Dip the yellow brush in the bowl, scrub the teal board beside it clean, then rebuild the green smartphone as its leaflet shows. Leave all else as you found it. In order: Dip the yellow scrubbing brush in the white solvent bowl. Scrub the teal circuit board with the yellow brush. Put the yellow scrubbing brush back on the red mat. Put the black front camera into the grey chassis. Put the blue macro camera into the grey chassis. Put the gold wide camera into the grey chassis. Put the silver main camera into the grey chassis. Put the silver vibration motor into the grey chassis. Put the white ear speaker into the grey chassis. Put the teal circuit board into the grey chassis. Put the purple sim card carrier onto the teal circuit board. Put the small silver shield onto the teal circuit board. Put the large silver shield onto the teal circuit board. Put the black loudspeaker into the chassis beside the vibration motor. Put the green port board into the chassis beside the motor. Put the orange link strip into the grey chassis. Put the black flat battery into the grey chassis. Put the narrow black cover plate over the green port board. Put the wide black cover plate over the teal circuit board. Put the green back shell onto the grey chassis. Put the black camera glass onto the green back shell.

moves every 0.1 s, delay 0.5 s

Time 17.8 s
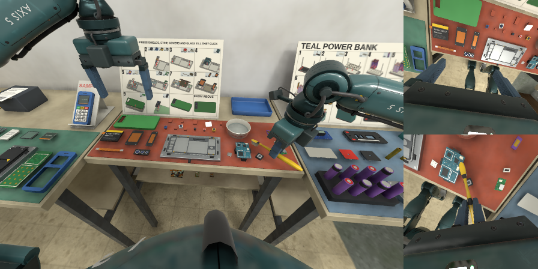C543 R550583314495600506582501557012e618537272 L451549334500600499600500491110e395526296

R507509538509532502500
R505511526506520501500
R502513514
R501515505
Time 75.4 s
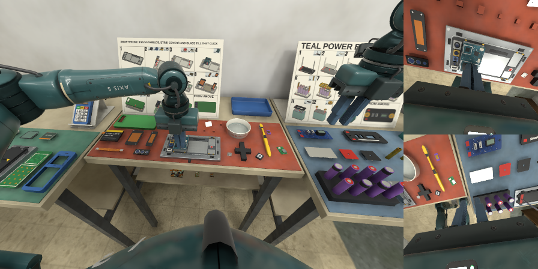C543 R583559319500600499600500492020e624528261 L482590329500600498600500491003e411533306

hold
hold
hold
hold
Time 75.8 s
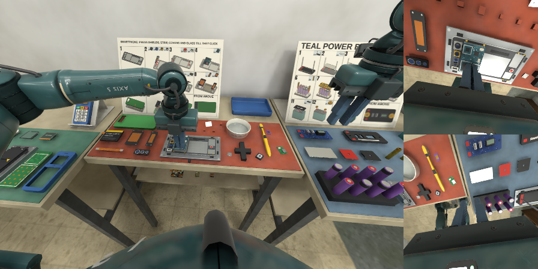C543 R583559319500600499600500492020e624529261 L482590329500600499600500491003e410533306

hold
L500502500
L500504500
L500505500
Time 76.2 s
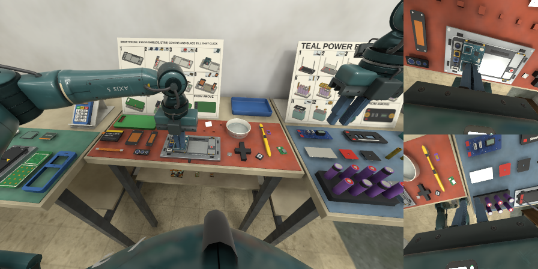C543 R583559319500600499600500492020e624529261 L482590329500600499600500491003e410533306

L500504500
L500503500
L500503500
hold
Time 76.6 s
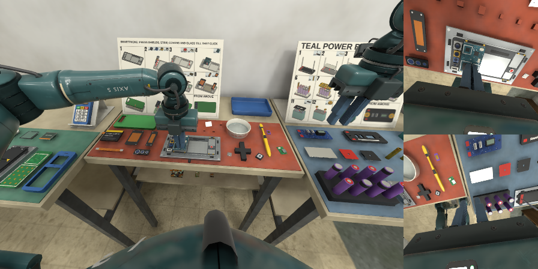C543 R583559319500600499600500492020e624529262 L482591329500600499600500491003e410533307

L500501500
hold
L501501500
L501501500
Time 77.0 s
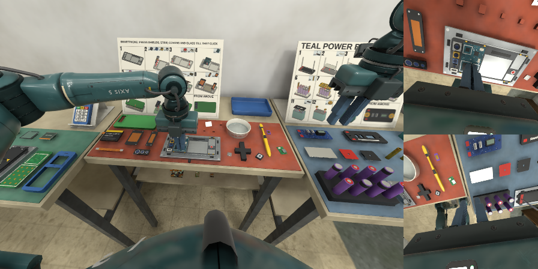C543 R583559319500600499600500492020e624529262 L482592329500600499600500491003e411534307

hold
L500501500
hold
hold
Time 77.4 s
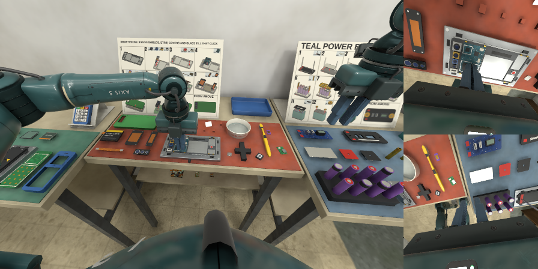C543 R583559319500600499600500492020e624529262 L482593329500600499600500491003e411534307

hold
hold
hold
L500501500500500500515
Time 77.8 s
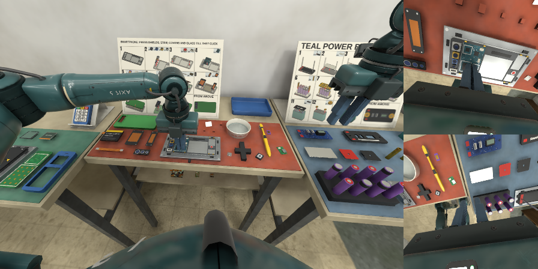C543 R583559319500600499600500492020e624529262 L482593329500600499600500491003e411534307

L500501500500500500506
hold
hold
hold
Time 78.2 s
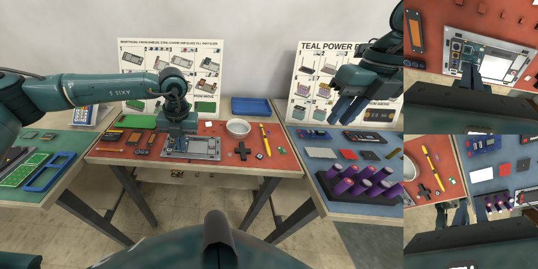C543 R583559319500600499600500492020e624529262 L482593329500600499600500491003e411534307

hold
R495507508500500500505 L500490500
R489515518 L499478500
R483523527 L494470501
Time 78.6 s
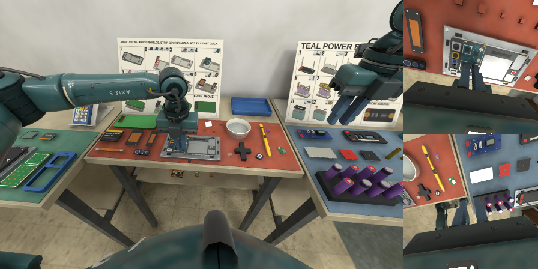C542 R585559325500600499600500494020e627528268 L484593333500600499600500493008e413534309

R480527532 L486470501
R478529534 L471477502
R477529535 L458485503
R477529536 L451490504
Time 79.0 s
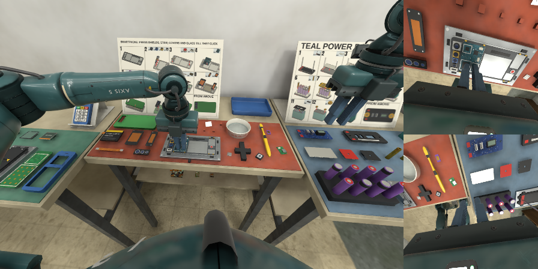C542 R583561328500600499600500494025e625529271 L484588333500600499600500493008e413532309

R478529535e474505527 L449490504
R481527532e475506524 L449489504e467498473
R484523527 L449489503e470498473
R489521518 L449489503e473500473
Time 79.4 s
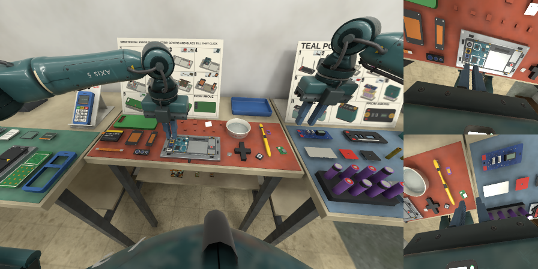C542 R574573342499600498600500494025e617532282 L473579333501600499600499493008e404529304

R494519509 L449490504e476502474
R498511503 L449490504e479503475
R500504501 L448489504e481501475
L449490503
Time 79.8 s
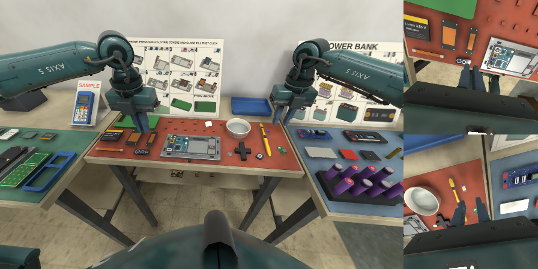C543 R564584349499600498600500492025e604535286 L450574332501600499600499491008e388529291

L451490503
L460492503
L470494502499500501500
L483497501
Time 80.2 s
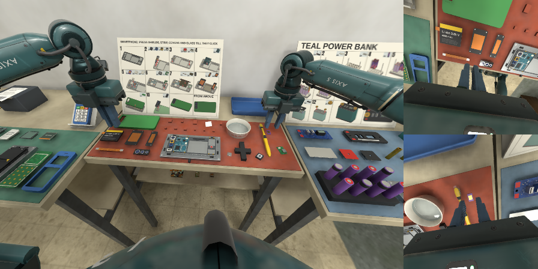C542 R564589357499600499600501494025e605537294 L431570336501600499600499493008e382529282

hold
hold
hold
hold
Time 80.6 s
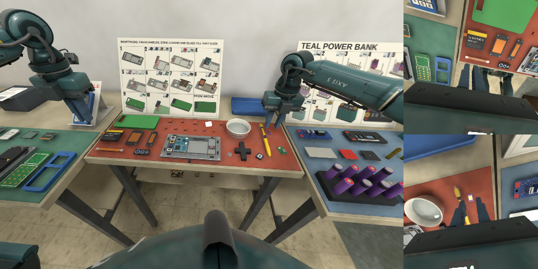C543 R562590352499600499600501492025e602537288 L412567335501600499600499491008e374531273

hold
L501500501
hold
hold
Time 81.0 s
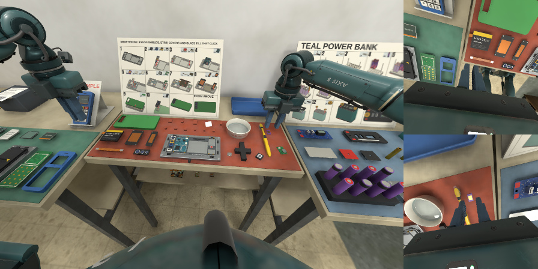C542 R564589357499600499600501494025e605537294 L412566337500600498600499493008e377530275

hold
hold
hold
hold
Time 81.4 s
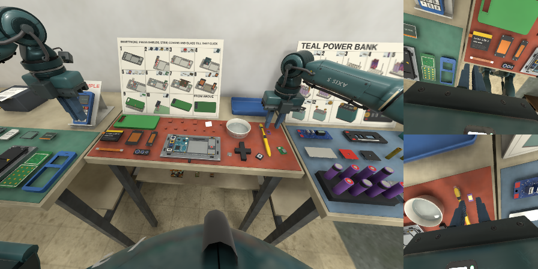C543 R562590352499600499600501492025e602537288 L411567335500600498600500491008e374531273

R499504500500500500493
R499509500
R500511500500501500500
R500511500
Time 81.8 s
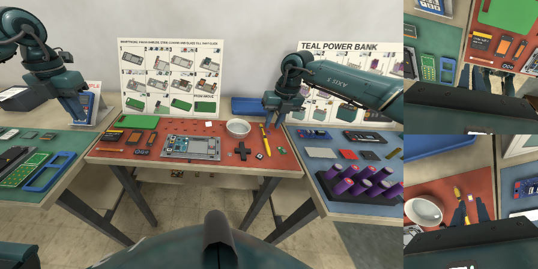C543 R562590352499600499600501492025e602537288 L411567335500600498600500491008e374531273

R500511500
R499510500
R500506500
R500502500
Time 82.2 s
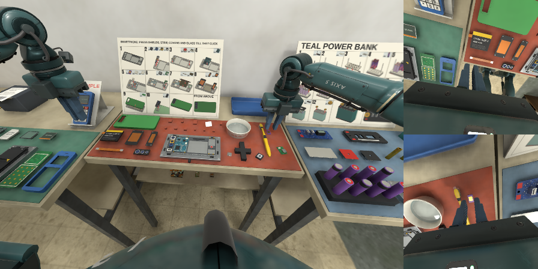C543 R562592352499600499600501491018e602539288 L411567335500600498600500491008e374531273

hold
hold
R500500500500500500496
hold
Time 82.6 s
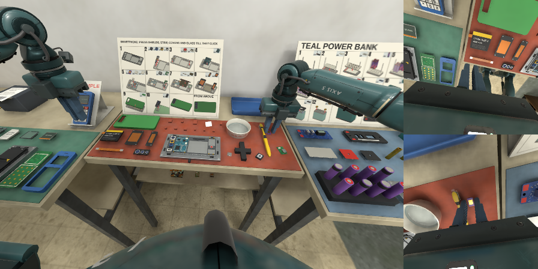C542 R563596357499600499600501493018e605540294 L413566337500600498600500493008e377530275

hold
hold
R500500500500500500497
hold
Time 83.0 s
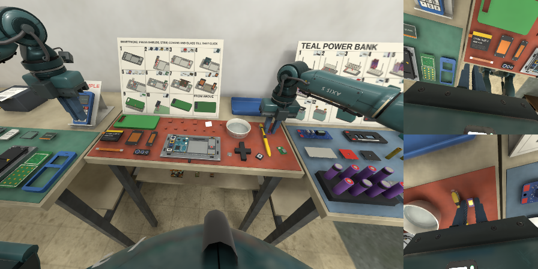C543 R562596352499600499600501491017e602540288 L411567335500600498600500491008e374531273

hold
hold
R500488500
R499476500
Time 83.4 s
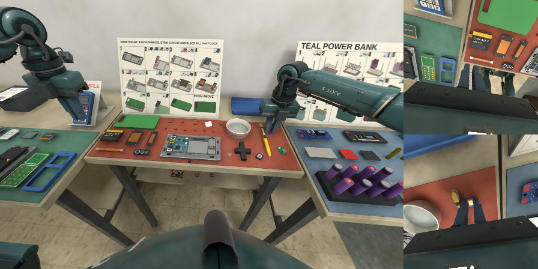C543 R562596352499600499600501491013e602540288 L411567335500600498600500491008e374531273

R493469498
R485473495
R470482491
R457493487
